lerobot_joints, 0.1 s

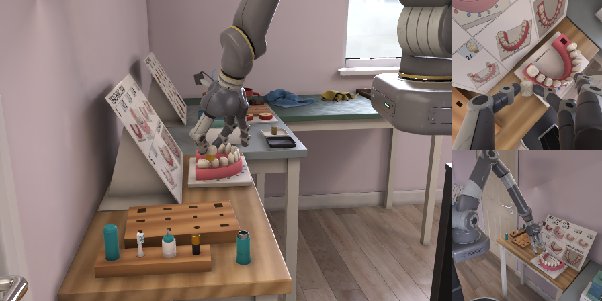R joints -38 36 -43 131 48 6 84, 539 -90 122, 31 -31 -90, -64 -77 5, 23, tips 0 -24 176, 30 99 175, 0 22 178, -30 99 175. Torso joints 863. Base. Camera 410 1018 435, 8 -96 -28, -100 -8 -2
{"j1.pos": -37.8, "j2.pos": 36.0, "j3.pos": -42.6, "j4.pos": 131.1, "j5.pos": 48.0, "j6.pos": 5.6, "j7.pos": 83.6, "grip.pos": 15, "thumb_x.pos": 0.0, "thumb_y.pos": -24.3, "thumb_z.pos": 175.8, "index_x.pos": 30.3, "index_y.pos": 99.0, "index_z.pos": 175.1, "middle_x.pos": 0.0, "middle_y.pos": 21.8, "middle_z.pos": 178.0, "ring_x.pos": -30.3, "ring_y.pos": 99.4, "ring_z.pos": 175.0, "t1.pos": 863.3, "forward.pos": 0.0, "left.pos": 0.0, "turn_left.pos": 0.0}

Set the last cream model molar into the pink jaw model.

{"j1.pos": -25.6, "j2.pos": 32.0, "j3.pos": -32.9, "j4.pos": 131.6, "j5.pos": 47.7, "j6.pos": 0.6, "j7.pos": 76.7, "grip.pos": 6, "thumb_x.pos": 0.0, "thumb_y.pos": -18.5, "thumb_z.pos": 174.0, "index_x.pos": 30.3, "index_y.pos": 98.8, "index_z.pos": 175.2, "middle_x.pos": 0.0, "middle_y.pos": 13.7, "middle_z.pos": 175.4, "ring_x.pos": -30.3, "ring_y.pos": 99.2, "ring_z.pos": 175.1, "t1.pos": 862.9, "forward.pos": 0.2, "left.pos": 0.0, "turn_left.pos": 0.0}
